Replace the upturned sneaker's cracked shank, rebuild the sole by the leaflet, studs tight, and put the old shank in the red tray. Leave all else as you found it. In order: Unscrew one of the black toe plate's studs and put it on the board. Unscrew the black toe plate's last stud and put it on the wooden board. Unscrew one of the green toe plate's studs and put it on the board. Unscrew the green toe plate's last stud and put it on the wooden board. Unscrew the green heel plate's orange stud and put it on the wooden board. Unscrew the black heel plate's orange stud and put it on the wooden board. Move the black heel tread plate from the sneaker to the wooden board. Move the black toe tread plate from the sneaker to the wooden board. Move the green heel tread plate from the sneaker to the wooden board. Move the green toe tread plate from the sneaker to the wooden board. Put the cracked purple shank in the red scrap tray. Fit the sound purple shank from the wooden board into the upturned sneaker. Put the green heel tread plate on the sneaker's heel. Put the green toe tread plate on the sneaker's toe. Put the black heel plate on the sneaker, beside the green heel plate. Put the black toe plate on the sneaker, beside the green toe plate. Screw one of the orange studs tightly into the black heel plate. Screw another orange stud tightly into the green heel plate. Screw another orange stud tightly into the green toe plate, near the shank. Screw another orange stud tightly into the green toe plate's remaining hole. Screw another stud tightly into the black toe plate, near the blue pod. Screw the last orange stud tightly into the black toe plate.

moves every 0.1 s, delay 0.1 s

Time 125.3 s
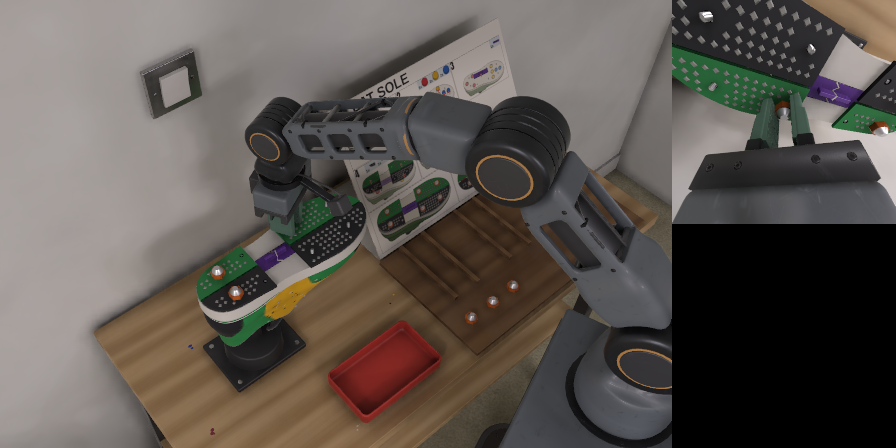C550 R477729435500600500474500403018e548651398

R500500500501443500500
R500500500501443500500
R500500500501444500500
R500500500500444500500
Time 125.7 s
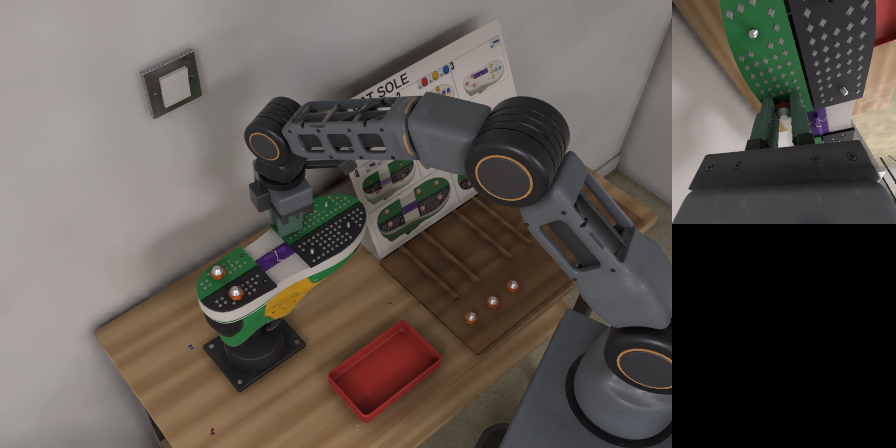C550 R477729435500600500558500418018e548651398

R500500500500444500500
R500500500500444500500
R500500500500443500500
R500500500500447500510
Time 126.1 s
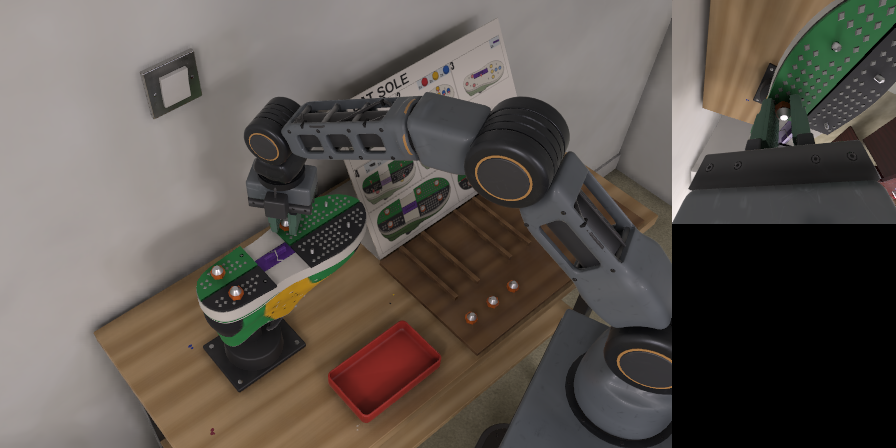C550 R477729435501600500600499491018e548651398

R500500500500468500509
R500500500500489500500
hold
hold
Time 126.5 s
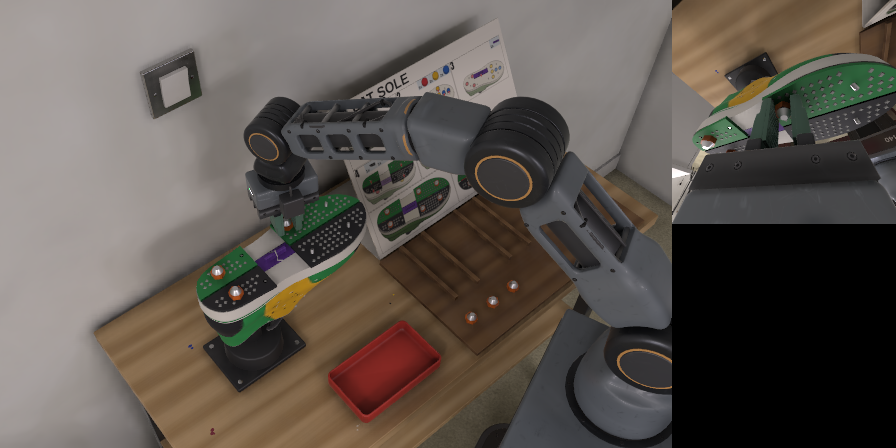C550 R477729435501600500591499541022e548651398

hold
R500500500500504501500
R500500500500524500500
R500499500500546500500
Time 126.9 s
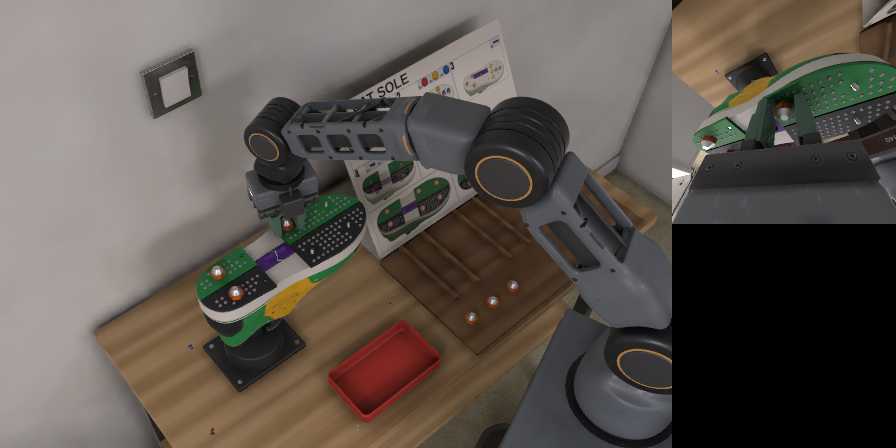C550 R477729435500600500592500539027e548651398

R500500500500555500500
R500500500500557500500
R500500500500557500500
R500500500500556500500
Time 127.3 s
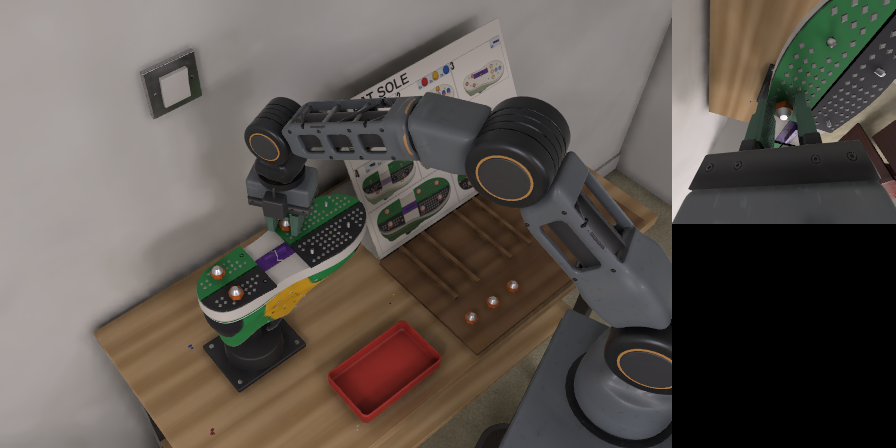C550 R477729435500600500593500463027e548651398

R500500500500556500500
R500500500500557500500
R500500500499557500500
R500500500499557500500
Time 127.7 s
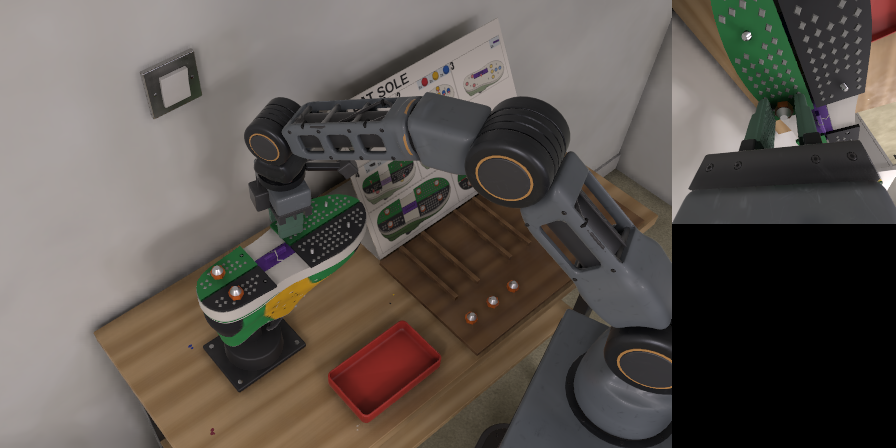C550 R477729435500600500531500405027e548651398

R500500500500557500500
R500500500500556500500
R500499500500557500500
R500500500500557500500
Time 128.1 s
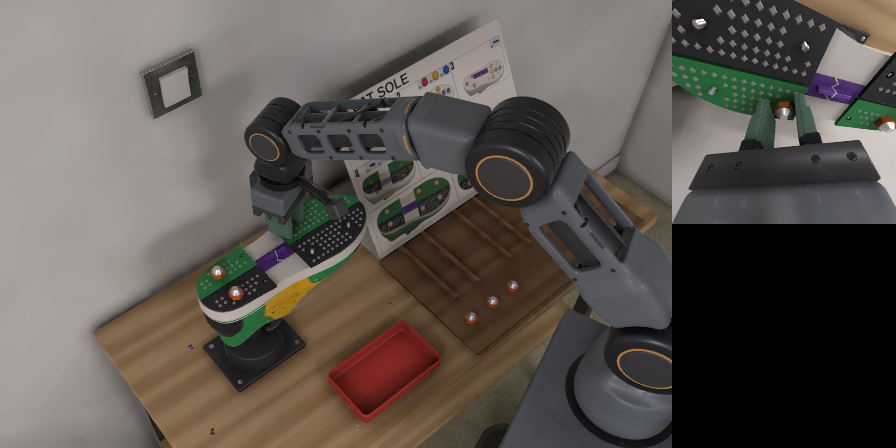C550 R477729435500600500447500415027e548651398

R500500500500556500500
R500500500500556500500
R500500500500556500500
R500500500500557501500
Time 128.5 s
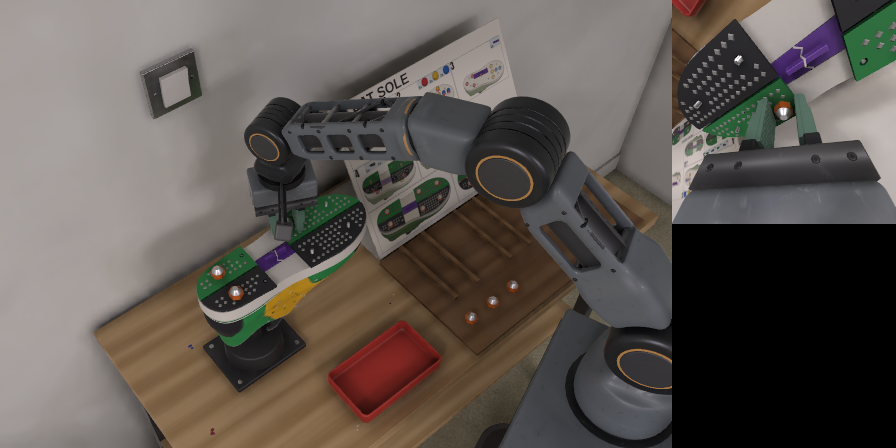C550 R477729435500600500401500486027e548651398

R500500500500557501500
R500500500500556500500
R500500500499556500500
R500500500499557500500
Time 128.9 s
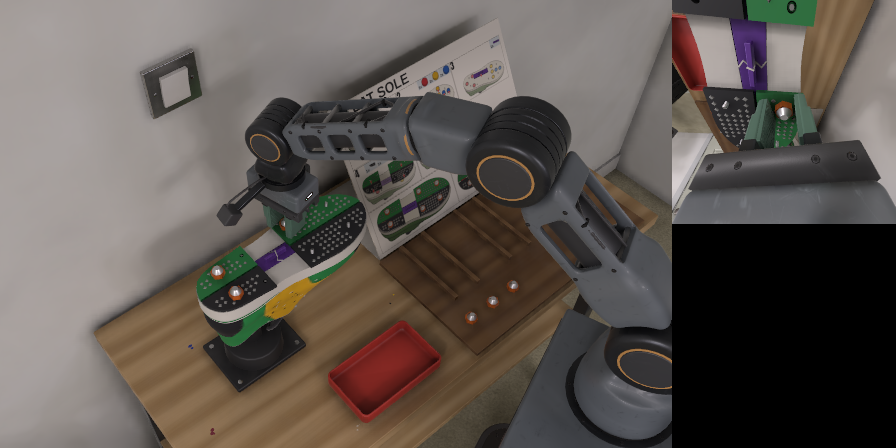C550 R477729435500600500425500566027e548651397

R501499501500557500500
R500500500500552500500
R500500500500532500500
R500500500500511500500
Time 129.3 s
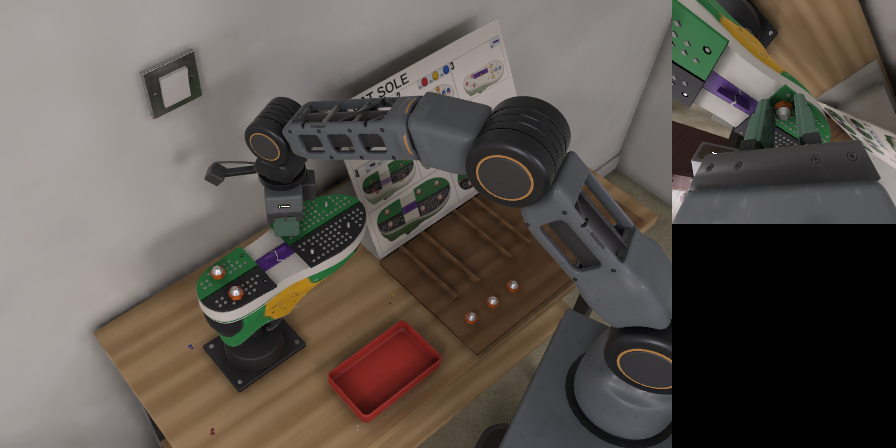C550 R477729435500600500500500600027e548651398

hold
hold
R500500500500500500473
hold
hold
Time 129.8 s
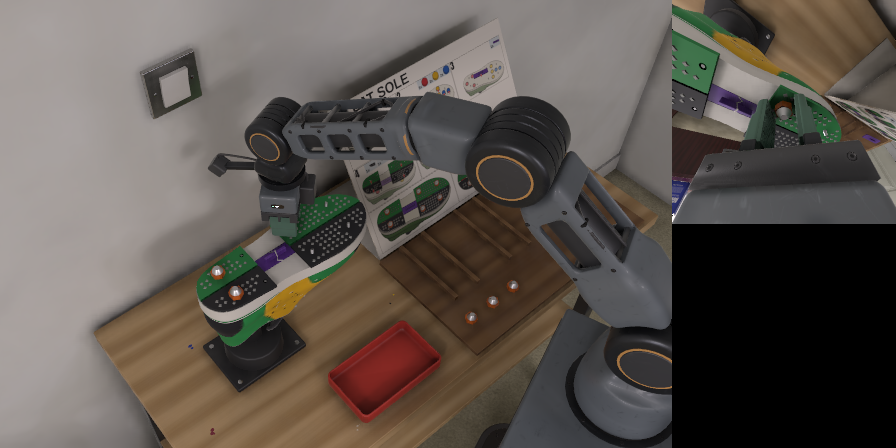C550 R477729435500600500510500599027e548651398

hold
hold
hold
R500500500500496500500
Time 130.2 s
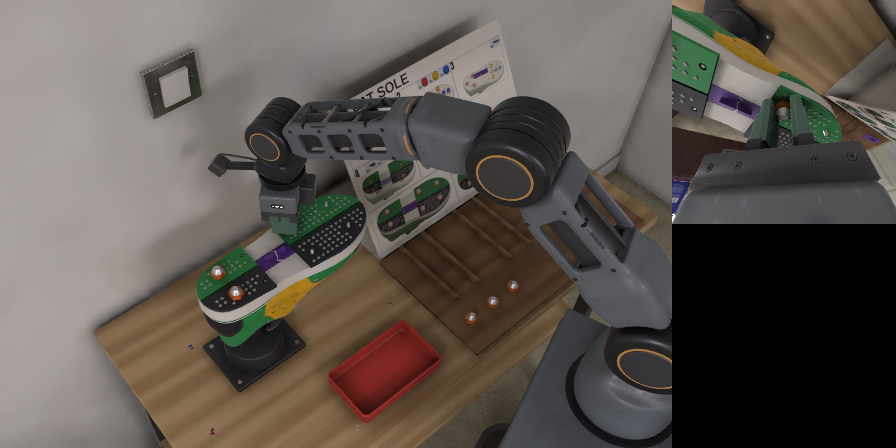C550 R477729435500600500510500599018e548651398

R500500500500476500500
R500500500500454500500
R500500500500445500500
R500500500501444500500
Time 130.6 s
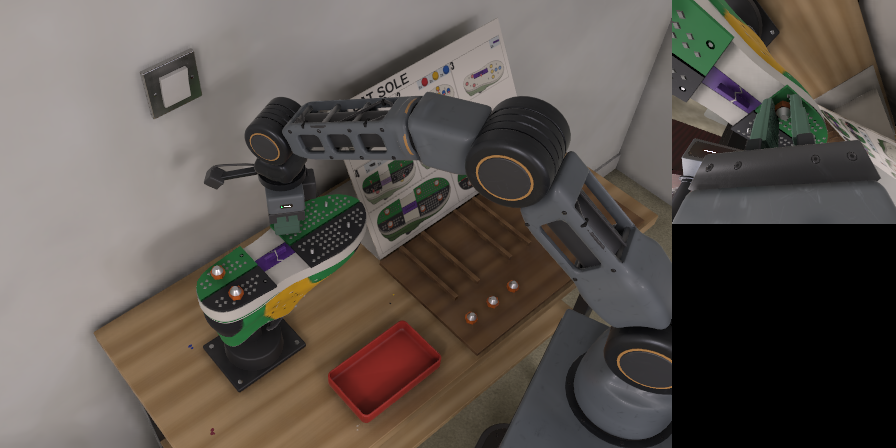C550 R477729435500600500474500597018e548651398

R500500500501443500500
R500500500501443500500
R500500500500443500500
R500500500500444500500
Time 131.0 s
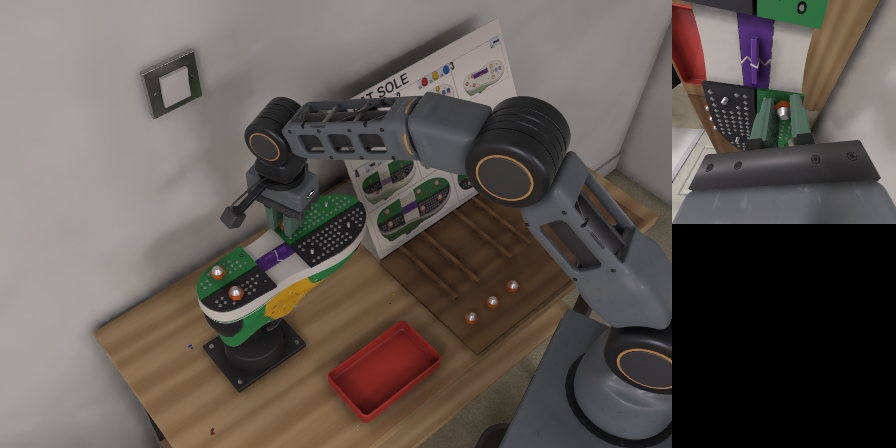C550 R477729435500600500409500542018e548651398

R500500500500444500500
R500500500500443500500
R500500500500443500500
R500500500500444500500
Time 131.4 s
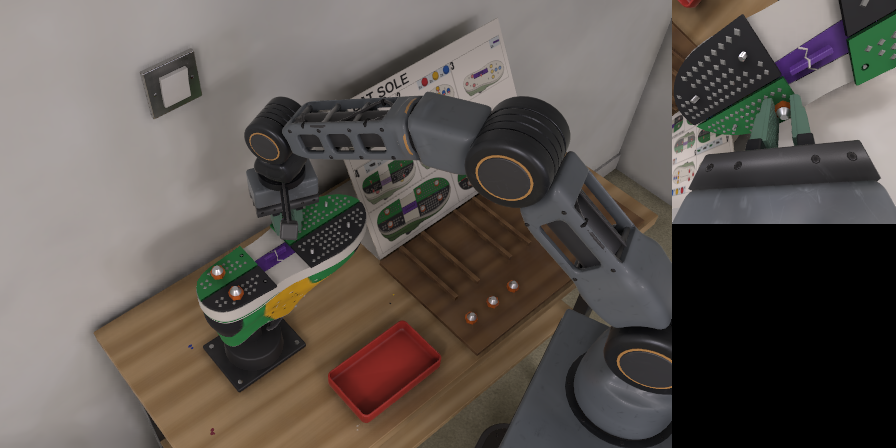C550 R477729435500600500409500458018e548651398

R500500500500443500500
R500500500500443500500
R500500500500443500500
R500500500500444501500
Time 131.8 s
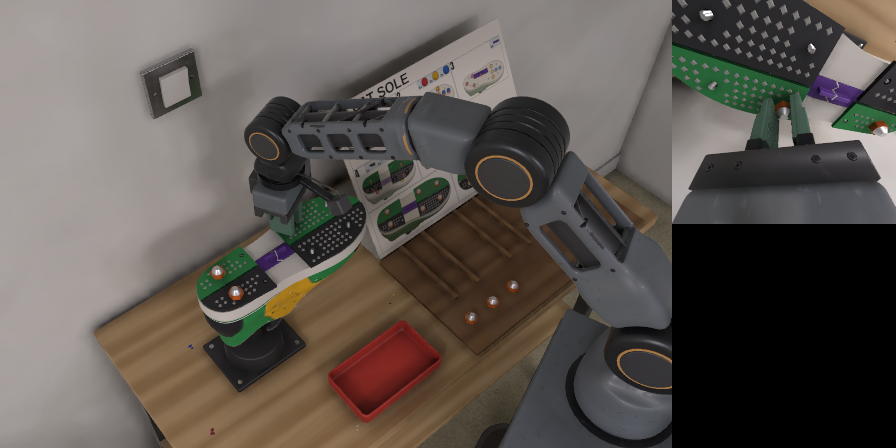C550 R477729435500600500474500403018e548651398

R500500500500444501500
R500500500501443500500
R500500500501443500500
R500500500500443500500
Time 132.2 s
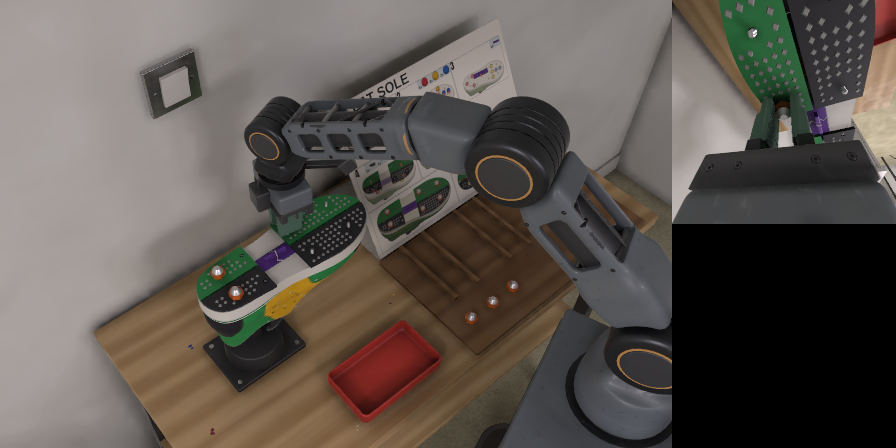C550 R477728435500600500557500418018e548651398

R500500500500443500500
R500500500500444500500
R500500500500444500500
R500500500500447501510
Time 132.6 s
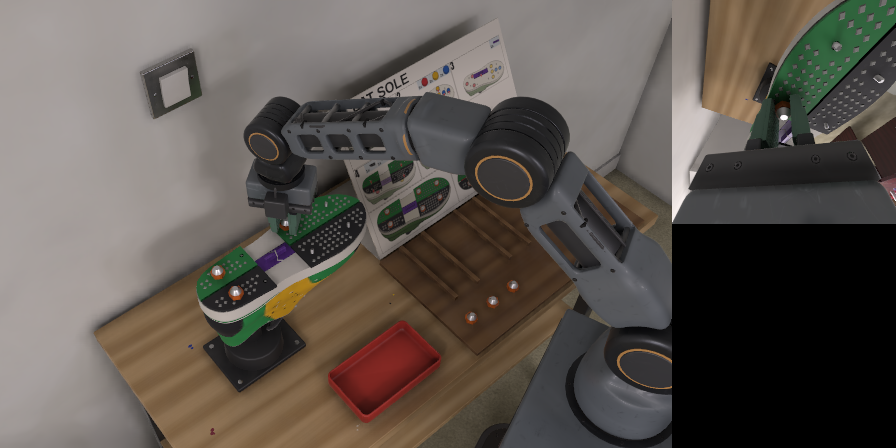C550 R477728435501600500600499491018e548651398

R500500500500468501509
R500500500500489500500
hold
hold
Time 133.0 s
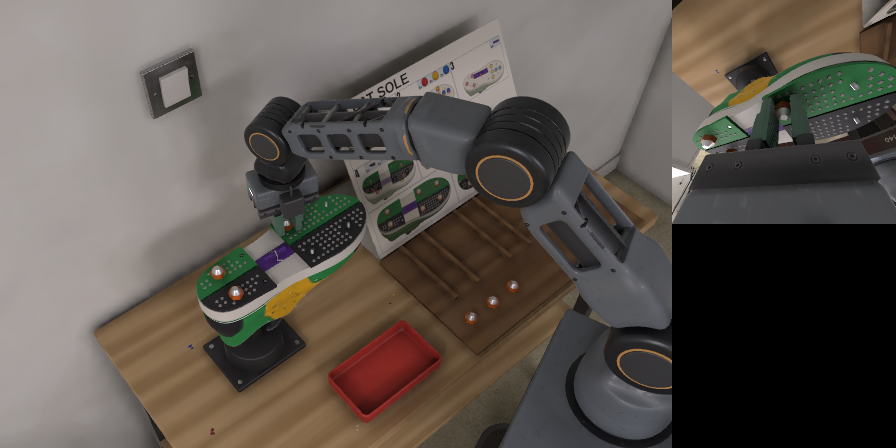C550 R477728435500600500591500541018e548651398

hold
R500500500500504500500
R500500500500525500500
R500500500500546500500
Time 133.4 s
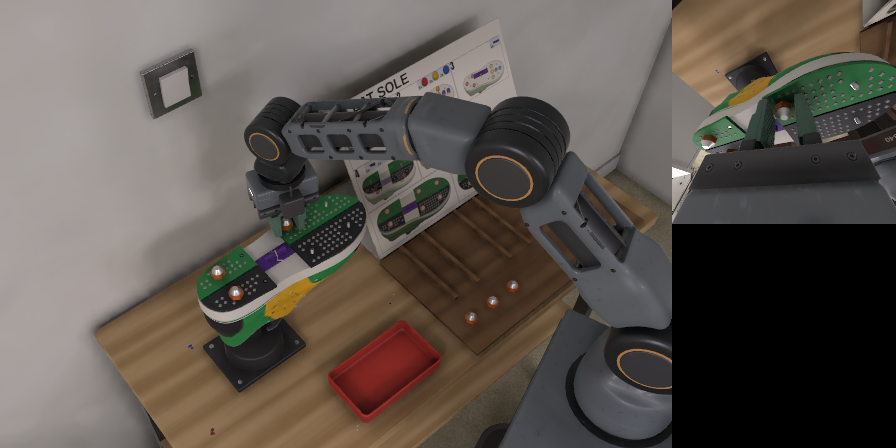C550 R477728435500600500592500539027e548651398

R500499500500555500500
R500499500500557500500
R500500500500557500500
R500500500500556500500
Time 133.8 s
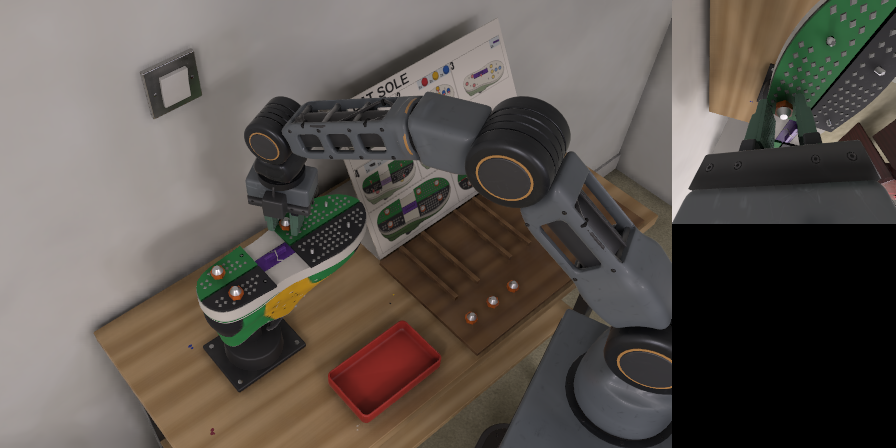C550 R477728435500600500593500463027e548651398

R500500500500557500500
R500500500500557500500
R500500500500556500500
R500500500499556500500
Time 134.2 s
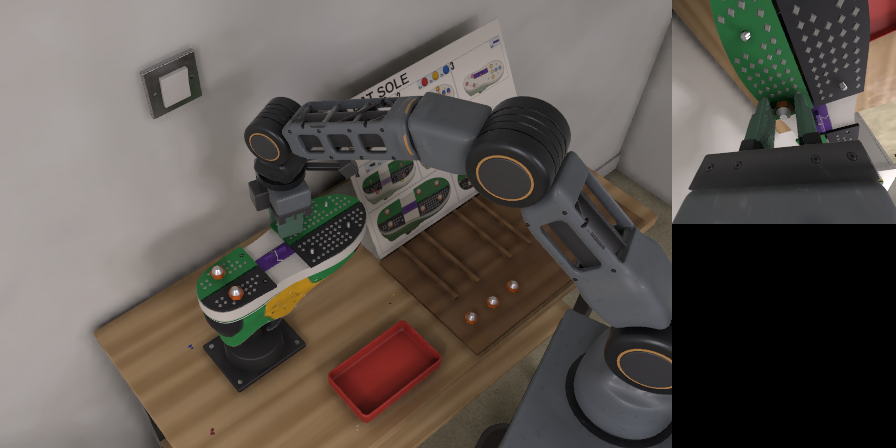C550 R477728435500600500531500405027e548651397

R500500500499557500500
R500500501500557500500
R500500500500557500500
R500500500500556500500
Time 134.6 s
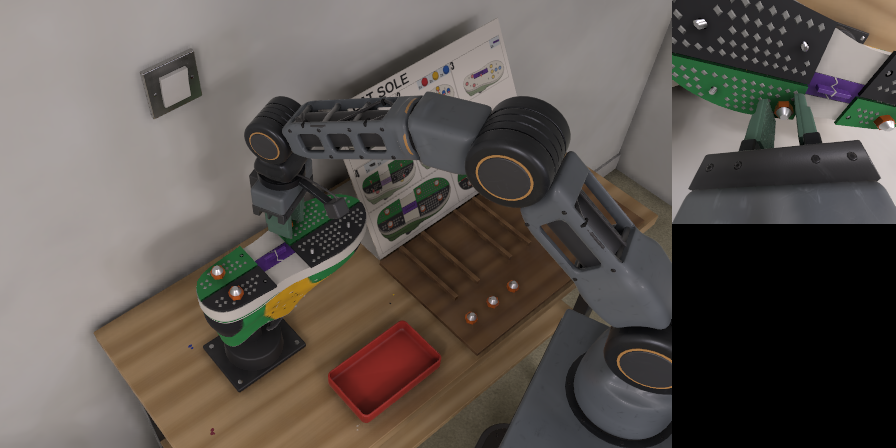C550 R477728435500600500447500415027e548651398

R500500500500556500500
R500500500500557500500
R500500500500557500500
R500500500500556500500
